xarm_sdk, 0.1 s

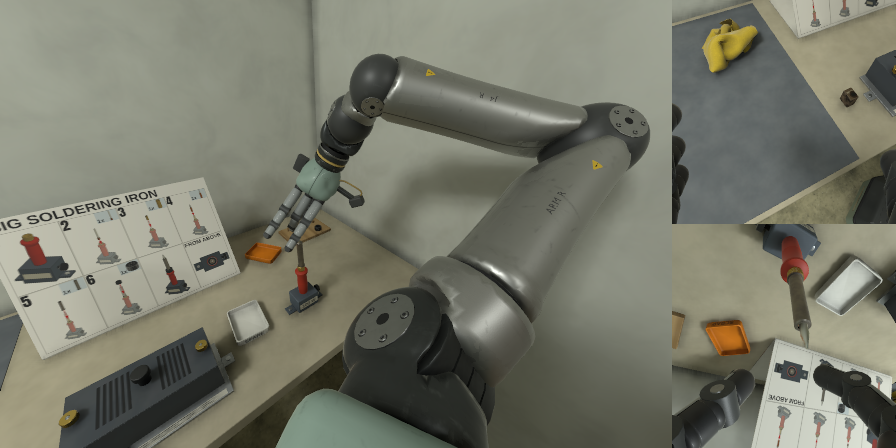R 343 -476 245, 46 6 -89, -10 99 2, 39, tips 0 -29 145, 23 102 129, 0 28 147, -23 101 131. L 567 257 268, 42 -62 -66, -84 -53 -4, 126, tips 0 76 145, 23 -74 147, 0 -74 147, -23 -74 147. Base. Head -67 31. Camera 87 -82 511, 34 -79 -52, -92 -40 0
right.set_servo_cartesian([343.3, -475.9, 244.6, 178.9, 27.4, -174.6])
right.set_gripper_position(261)
right.move_thumb(0.0, -29.0, 144.8)
right.move_index(23.0, 102.5, 129.1)
right.move_middle(0.0, 27.5, 146.7)
right.move_ring(-23.0, 101.2, 130.5)
left.set_servo_cartesian([567.3, 257.3, 267.9, -176.6, -48.3, -60.2])
left.set_gripper_position(850)
left.move_thumb(0.0, 75.8, 144.9)
left.move_index(23.0, -74.1, 146.5)
left.move_middle(0.0, -74.1, 146.5)
left.move_ring(-23.0, -74.1, 146.5)
base.move(0.0, 0.0, 0.0)
head.move(-66.6, 31.1)

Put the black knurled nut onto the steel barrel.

right.set_servo_cartesian([363.2, -522.2, 248.9, 178.7, 26.3, -175.7])
right.set_gripper_position(260)
right.move_thumb(0.0, -28.8, 144.7)
right.move_index(23.0, 103.1, 128.3)
right.move_middle(0.0, 27.6, 146.6)
right.move_ring(-23.0, 103.2, 128.5)
left.set_servo_cartesian([567.9, 256.5, 267.7, -176.6, -48.2, -60.2])
